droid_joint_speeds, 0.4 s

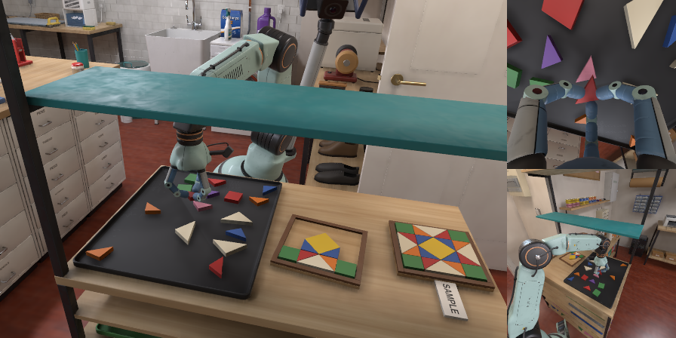R joints 80 18 86 14 74 -21, 137 -486 48, 0 0 -100, 46 -89 0, 18, tips 0 -19 133, 14 8 133, -14 8 133. Torso joints 50. Base. Camera 776 -973 547, -59 66 -47, 73 69 4

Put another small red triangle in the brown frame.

[-0.54, -0.01, -0.09, -0.03, -0.03, 1.14, 0.98, 0.000, 0.002, -0.004, 0.000, -0.003, -0.001, 0.003, -0.003, -0.001, 0.000, 0.000, 0.000, 0.000]
